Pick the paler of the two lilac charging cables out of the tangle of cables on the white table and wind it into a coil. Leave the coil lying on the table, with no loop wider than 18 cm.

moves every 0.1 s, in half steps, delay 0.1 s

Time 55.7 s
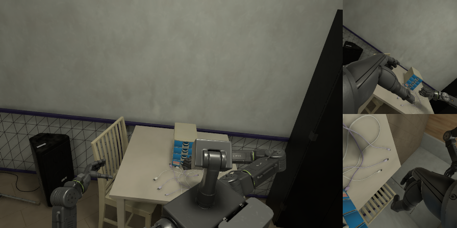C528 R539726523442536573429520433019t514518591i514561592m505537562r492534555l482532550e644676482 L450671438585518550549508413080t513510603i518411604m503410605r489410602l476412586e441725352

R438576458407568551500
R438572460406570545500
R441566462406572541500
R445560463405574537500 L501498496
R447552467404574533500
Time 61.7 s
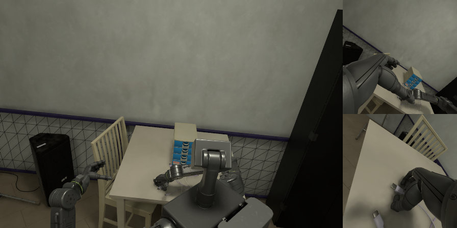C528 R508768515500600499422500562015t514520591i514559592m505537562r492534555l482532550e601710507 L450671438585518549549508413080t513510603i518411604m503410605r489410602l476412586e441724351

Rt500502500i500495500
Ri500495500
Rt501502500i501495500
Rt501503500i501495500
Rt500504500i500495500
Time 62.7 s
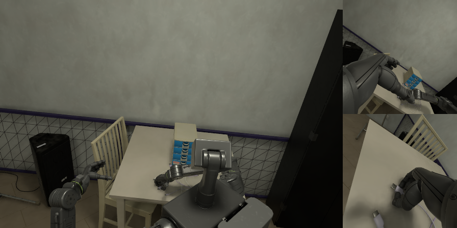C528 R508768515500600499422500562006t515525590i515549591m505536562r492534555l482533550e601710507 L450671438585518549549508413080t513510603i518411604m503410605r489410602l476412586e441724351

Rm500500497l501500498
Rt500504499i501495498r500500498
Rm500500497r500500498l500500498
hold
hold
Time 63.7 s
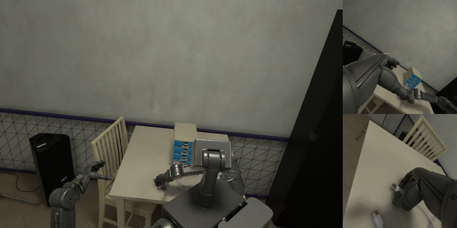C528 R508767515500600499422500562005t515526590i516549592m505537554r492534549l482534545e601709507 L450671438585518549549508413080t513510603i518411604m503410605r489410602l476412586e441724351

R492458487500498500500
R499454492502498502500
R511452504504500501500
R526434522509504503500
R541410538511506504500
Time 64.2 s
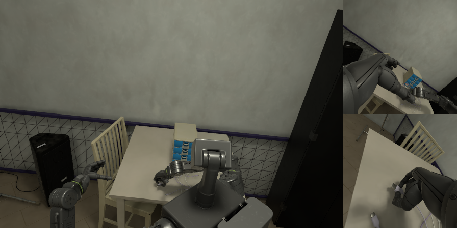C528 R508758514499600501422499562005t515526590i516549592m505537554r491535548l482535544e603706508 L450671438585518549549508413080t513510603i518411604m503410605r489410602l476412586e441724351

R558388551517510505500
R573374560521512504500
R589366568525516504500
R602360576527520503500
R616356581531526503500
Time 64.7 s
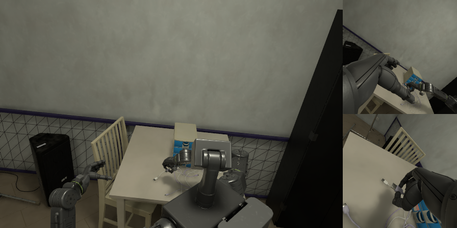C528 R519737524497599512426489566005t515526590i516549592m505537554r491535548l482535544e614696506 L450671438585518549549508413080t513510603i518411604m503410605r489410602l476412586e441725351

R626352584533530502500
R638350580533532502500
R645348574533534504500
R647346564533536504500
R645344552532536507500e571466429
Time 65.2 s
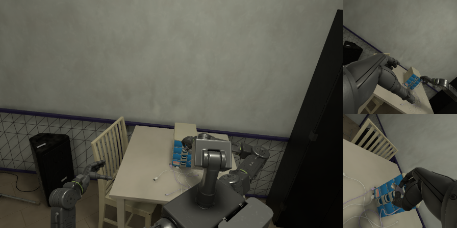C528 R545707541499594534441472576005t515526590i516549592m505537554r491535548l482535544e634683494 L450671438585518549549508413080t513510603i518411604m503410605r489410602l476412586e441725351

R636344537532532511500e561478430
R623344521533528515500
R600346505535522516500
R576348491536516518500
R543348476538506522500
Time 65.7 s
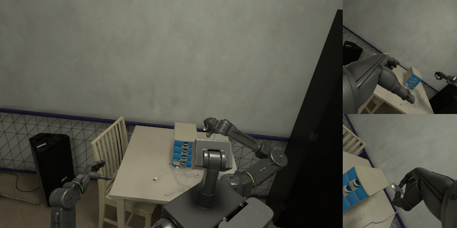C528 R574671549502582557462448576005t515526590i516549592m505537554r491535548l482535544e647677479 L450670438585518549549508413080t513510603i518411604m503410605r489410602l476412586e441724352

R514350463539496526500
R483348448541488527500
R460350436544480529500
R440350425546474531500
R431352417547470535500
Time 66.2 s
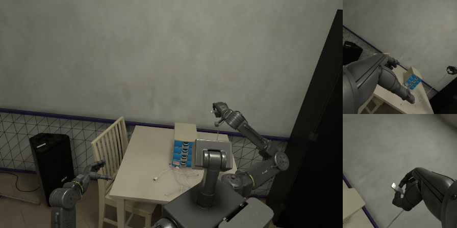C528 R574643542488565575470425559005t515526590i516549592m505537554r491535548l482535544e645677481 L450671438585518549549508413080t513510603i518411604m503410605r489410602l476412586e441724352

R425352409545468537500
R427354405545466539500e414484578
R433354404541466539500
R439356407539468540500
R445360416535472539500
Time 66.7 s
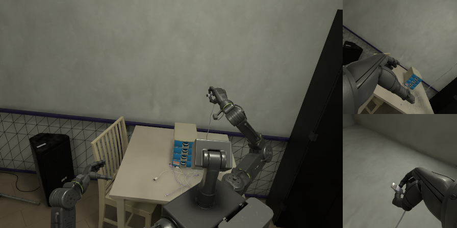C528 R559612526458532585482405527005t515526590i516549592m505537554r491535548l482535544e631676496 L450671438585518549549508413080t513510603i518411604m503410605r489410602l476412586e441724352

R449364428531476537500
R452368443524482534500
R452370456520488533500e383434527
R445376465517494529500
R438382472514500524500
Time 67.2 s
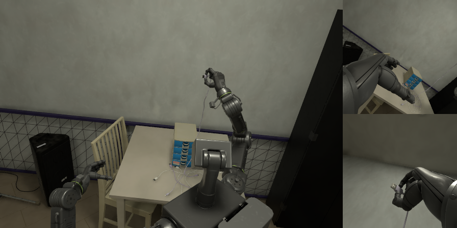C528 R548583512441503581504400506005t515526590i516549592m505537554r491535548l482535544e607665507 L450671438585518549549508413080t513510603i518411604m503410605r489410602l476412586e441725351

R427392476511508518500
R418402482509512515500
R408416486508518511500
R400428487509520507500
R395442490509524503500e408446463
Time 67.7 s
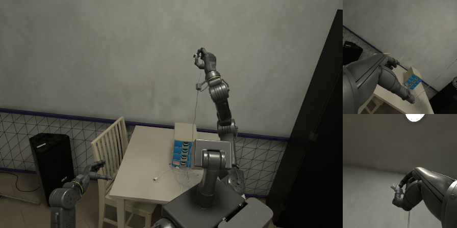C528 R532559509446489584517401498005t515526590i516549592m505537554r491535548l482535544e580647504 L450671438585518549549508413080t513510603i518411604m503410605r489410602l476412586e441725351

R389454495510526500500
R386468500512528498500
R383480502513528494500
R381492504517528491500
R381502506518526489500
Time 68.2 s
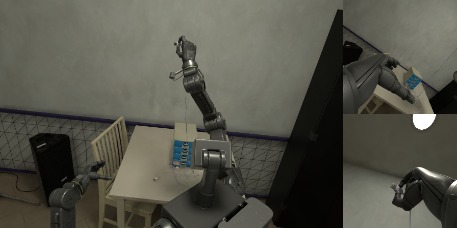C528 R512551509461484591515402489005t515526590i516549592m505537554r491535548l482535544e566640498 L450671438585518549549508413080t513510603i518411604m503410605r489410602l476412586e441724351

R382510510522524486500e433496467
R382516510524522484500e438500468
R384520512527520481500e442504470
R386524510529518479500e445508473
R390528509532516474500e449510474
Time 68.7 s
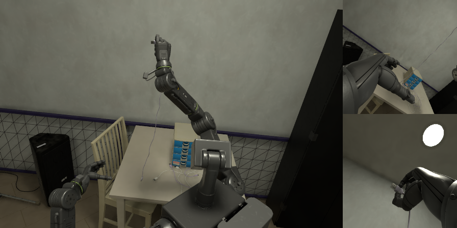C528 R488552512475474593502404474005t515526590i516549592m505537554r491535548l482535544e552638491 L450671438585518549549508413080t513510603i518411604m503410605r489410602l476412586e441724351

R392530509533512470500e453510476
R396534510533510468500e459512477
R400538509532506464500
R406542510530504462500
R415546511526504463500
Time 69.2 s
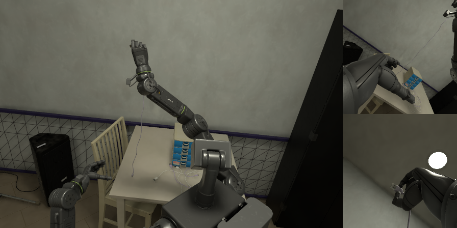C528 R465558514477458588479414454005t515526590i516549592m505537554r491535548l482535544e542640486 L450671437585518549549508413080t513510603i518411604m503410605r489410602l476412586e441724351

R427548513520504466500
R439548511517502469500
R453546510512502476500
R467542506509502482500
R482528503506502489500
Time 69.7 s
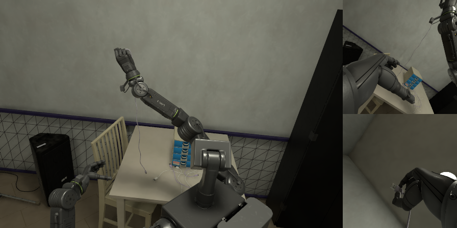C528 R448568517468452582458430443005t515526590i516549592m505537554r491535548l482535544e537643484 L450671437585518549549508413080t513510603i518411604m503410605r489410602l476412586e441724351

R494514501
hold
hold
hold
hold
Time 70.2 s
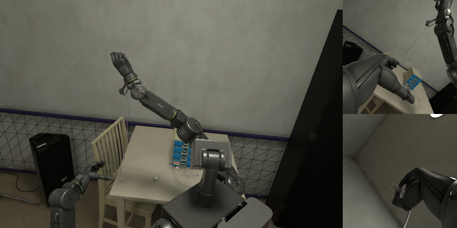C528 R446571517467452581455433441005t515526590i516549592m505537554r491535548l482535544e537644485 L450671437585518549549508413080t513510603i518411604m503410605r489410602l476412586e441724351

hold
R508498499
R510498498
hold
hold
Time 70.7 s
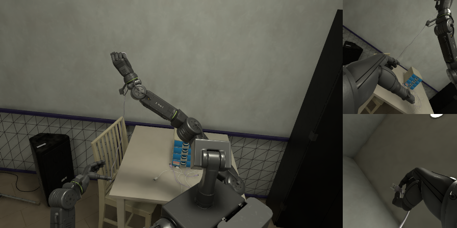C528 R446571517467452581455433441005t515526590i516549592m505537554r491535548l482535544e537644485 L450671437585518549549508413080t513510603i518411604m503410605r489410602l476412586e441724351

hold
hold
hold
hold
hold
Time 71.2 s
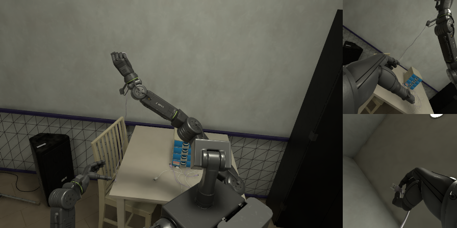C528 R446571517467452581455433441005t515526590i516549592m505537554r491535548l482535544e537644485 L450671437585518549549508413080t513510603i518411604m503410605r489410602l476412586e441724351

hold
hold
hold
hold
hold
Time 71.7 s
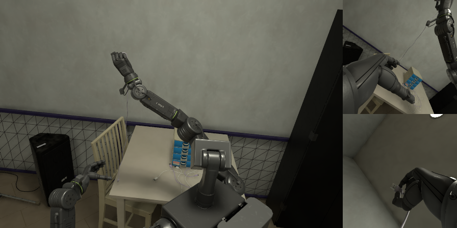C528 R447571517467452581455433441005t515526590i516549592m505537554r491535548l482535544e537644485 L450671437585518549549508413080t513510603i518411604m503410605r489410602l476412586e441724351

hold
hold
hold
hold
hold
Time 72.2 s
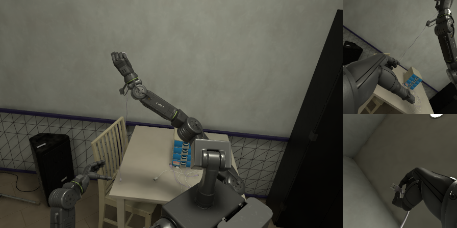C528 R447571517467452581455433441005t515526590i516549592m505537554r491535548l482535544e537644485 L450671437585518549549508413080t513510603i518411604m503410605r489410602l476412586e441724351

hold
hold
hold
hold
hold
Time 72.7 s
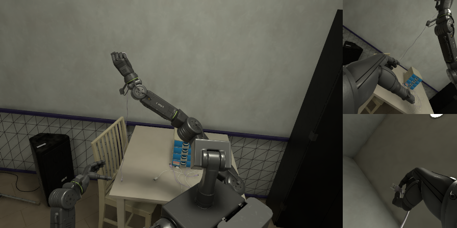C528 R447571517467452581455433441005t515526590i516549592m505537554r491535548l482535544e537644485 L450671437585518549549508413080t513510603i518411604m503410605r489410602l476412586e441724351

hold
R494534467498484500500
R488570431498468500500e522536547
R499598401498456502500e538552566
R521602389500450502500e547556571
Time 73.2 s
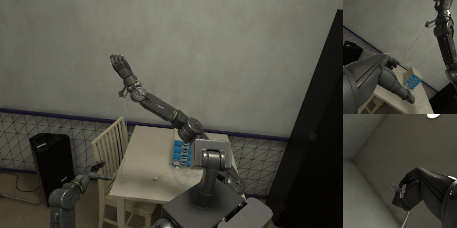C528 R444577511459452578461432438005t515526590i516549592m505537554r491535548l482535544e541649491 L449671437585518549549508413080t513510603i518411604m503410605r489410602l476412586e441724351

R554596389500450502500e564560574
R582586398500450502500e576558572
R608574418500456502500t501503499e591556569
R626566442500462502500e604552563
R635562472498472498500e619550556
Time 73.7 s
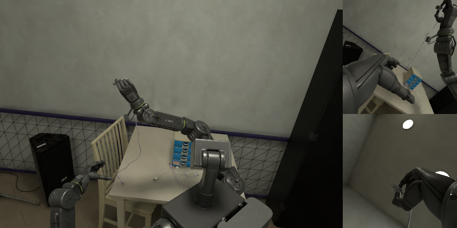C528 R456596490436452560484431429005t515526590i516549592m505537554r491535548l482535544e557660506 L450671437585518549549508413080t513510603i518411604m503410605r489410602l476412586e441724351

R640560502495480497500e634546548
R638556533493492493500
R630554561490500490500
R614552586485508484500
R598550607478512481500e635530497
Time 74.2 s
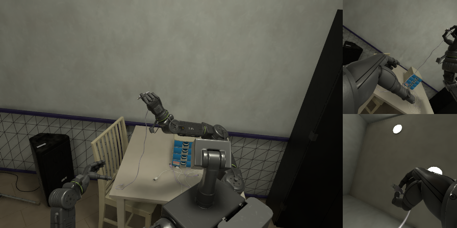C528 R483609493429458556488429431005t516525590i516549592m505537554r491535548l482535544e586669512 L450671438585518549549508413080t513510603i518411604m503410605r489410602l476412586e441724351

R577546625472514479500e618520488
R556546636468512477500e593514484
R529542643462510478500e561508487
R505542645457508477500
R478542642453504478500
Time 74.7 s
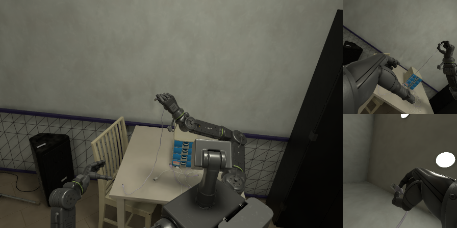C528 R496618517429479567473420447005t516525590i516549592m505537554r491535548l482535544e603672510 L450670438585518549549508413080t513510603i518411604m503410605r489410602l476412586e441724351

R455542638452498478500
R429542626452494480500
R406544614456490479500
R384546593464486478500
R366548572470482477500
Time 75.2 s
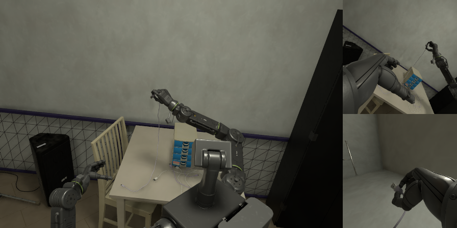C528 R486629546427513567461412475005t516525590i516549592m505537554r491535548l482535544e597669511 L450671438585518550549508413080t513510603i518411604m503410605r489410602l476412586e441724351

R353554544479480473500
R347556517489478471500
R345560484500474467500
R348562457508470464500
R361564427514464461500e352480443
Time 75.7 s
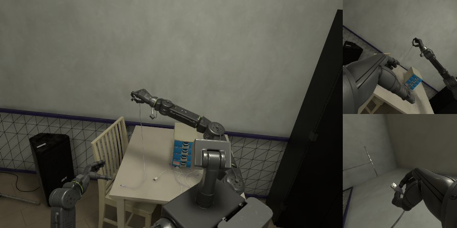C528 R453643555423538551446418479005t516525590i516549592m505537554r491535548l482535544e563659507 L450671438585518549549508413080t513510603i518411604m503410605r489410602l476412586e441724351

R375564402519462460500e363492437
R397566378521458460500
R419566360519456460500
R449562346517452460500
R478560339516450463500
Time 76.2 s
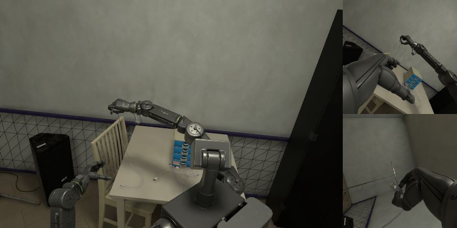C528 R431656536423553536436437455005t516525590i516549592m505537554r491535548l482535544e544658498 L450671438585518549549508413080t513510603i518411604m503410605r489410602l476412586e441724351

R510560338514448463500
R539556339512446465500
R569556348514446465500
R593554358517444467500
R619554378521444468500
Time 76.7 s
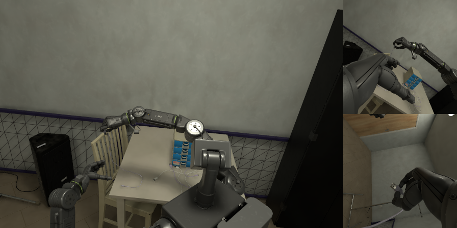C528 R433670500431571514446462425005t516525591i516549592m505537554r491535548l482535544e548649497 L450671437585518549549508413080t513510603i518411604m503410605r489410602l476412586e441724351

R640554396527442469500e573456512
R657552424535440469500
R666550451544440472500
R672548482550440473500
R670546509556442474500t499503499i501495497
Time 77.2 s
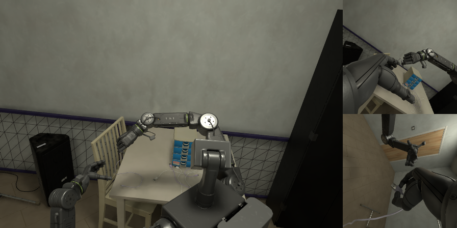C528 R458680482442581506472487405005t516525591i516549591m505537554r491535548l482535544e562642498 L450671437585518549549508413080t513510603i518411604m503410605r489410602l476412586e441724351

R665544540561444475500
R657542564563446477500
R643540589563448479500e577488497
R628540608564452481500e569494498
R609538625562454481500e555500501
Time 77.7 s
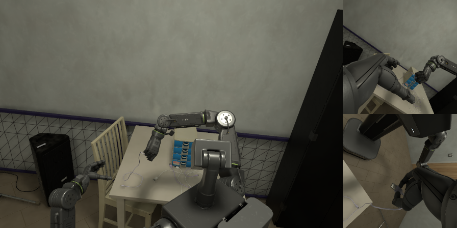C528 R494691492451584523515534407005t515525591i516548591m505537554r491535548l482535544e584637498 L450671438585518549549508413080t513510603i518411604m503410605r489410602l476412586e441724351

R591538638562456483500e543508503
R567538649560456485500e526512508
R546540657561456487500e508516511
R520540659561452489500
R496542661559448490500e472534523
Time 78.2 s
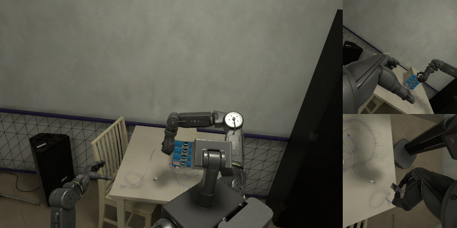C528 R510699522449575541545564438005t515525591i516548591m505537554r491535548l482535544e590640500 L450671438585518549549508413080t513510603i518411604m503410605r489410602l476412586e441724351

R466544654557442492500e455550532
R440548646556434494500e444566538
R417550630556426496500e438582541
R402554614555418499500e433584534
R393560594553410499500
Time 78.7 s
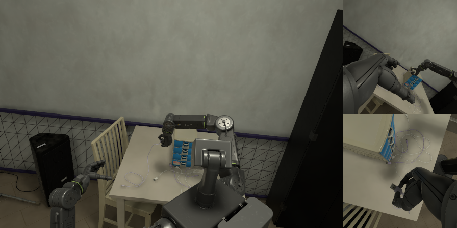C528 R502707550436564543564575485005t515525591i516548591m505537554r491535548l482535544e581650506 L450671438585518550549508413080t513510603i518411604m503410605r489410602l476412586e441724351

R385564575553404499500
R383568551557402498500
R382572533559400498500
R386574512562402493500t500504498i500496498
R389578495565404487500
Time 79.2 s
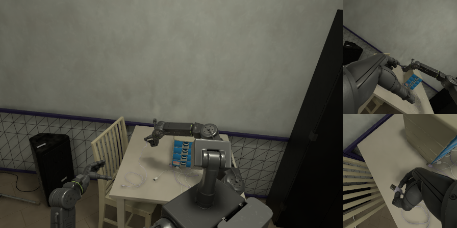C528 R476722565417555510550563559005t515525591i516548591m505537554r491535548l482535544e563669510 L450671438585518549549508413080t513510603i518411604m503410605r489410602l476412586e441724351

R393580480568406480500
R399582467570408474500
R405582454574412469500
R413582442575414465500
R419578433572416461500
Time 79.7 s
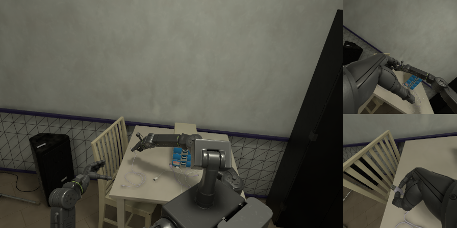C528 R455740560431571488503519598005t515525591i515548591m505537554r491535548l482535544e546684505 L450671438585518549549508413080t513510603i518411604m503410605r489410602l476412586e441724351

R430576425570418457500e432572449
R439570417566418458500
R450564413562418459500
R467556406554418462500
R485548401549418465500
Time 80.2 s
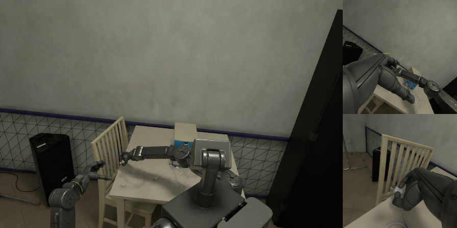C528 R442755545463593495446483582005t515525591i515548591m505537554r491535548l482535544e534695496 L450671438585518549549508413080t513510603i518411604m503410605r489410602l476412586e441724351

R513542398541418466500e519496517
R535534398535420469500e542488533
R565520409530422474500e562472550
R588508424527426479500
R607510453523432482500
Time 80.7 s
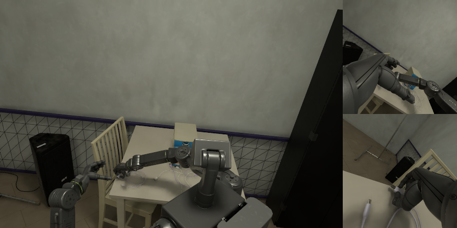C528 R444763527484598507409482539005t515525591i515549591m505537554r491535548l482535544e539693500 L450671437585518549549508413080t513510603i518411604m503410605r489410602l476412586e441724351

R612516476520442484500
R584516493512460490500
hold
R520502497
hold
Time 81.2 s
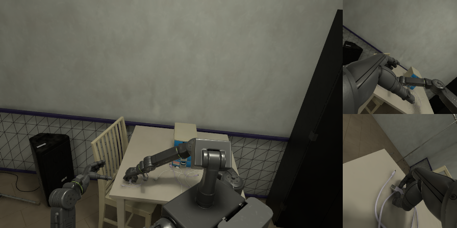C528 R462766522489598516401489500005t515525591i515549591m505537554r491535548l482535544e553686508 L450671438585518549549508413080t513510603i518411604m503410605r489410602l476412586e441724351

hold
hold
hold
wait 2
R502498498
hold
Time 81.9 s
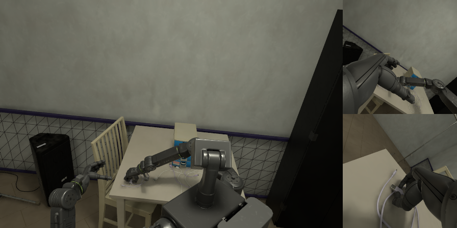C528 R462766522490598515401490500005t515525591i515549591m505537554r491535548l482535544e553686508 L450671438585518549549508413080t513510603i518411604m503410605r489410602l476412586e441724351

hold
Rt500502499i500498499
Rt501500500i500499500
Rt500499500i500501500
Rt500498500i500502500
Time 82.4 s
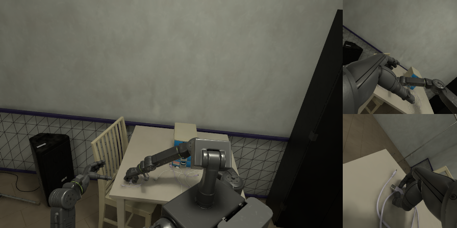C528 R462766522490598515401490500006t515525591i515549592m505537554r491535548l482535544e553686508 L450671438585518549549508413080t513510603i518411604m503410605r489410602l476412586e441724351

Rt500497500i500503500
Rt499496500i499506500m500500502r500500501l500500501
Rt499494501i499509500m500499504r500499504l500500502
Rt499497500i499507500m500500505r500499503l501498504
Rm500500505l500499503
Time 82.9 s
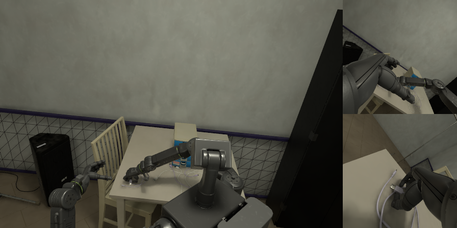C528 R462766522490598515401490500014t515520591i515555592m505537556r491535550l481535545e553686508 L450671438585518549549508413080t513510603i518411604m503410605r489410602l476412586e441724351

Rm500500504r500500502
Rl500500501
Rr500500502l501500501
Rr500500502
R504494497l500500501
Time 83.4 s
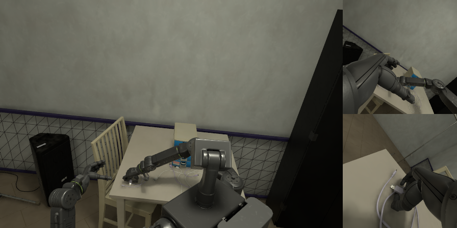C528 R462766522490598515401490500017t514519591i514559592m505537562r491534553l482533548e553686508 L450671438585518549549508413080t513510603i518411604m503410605r489410602l476412586e441724351

R504490497502500500500r500500502
R502488498502502500500
R499484494500506498500
R492480491497510496500
R485472484495514495500
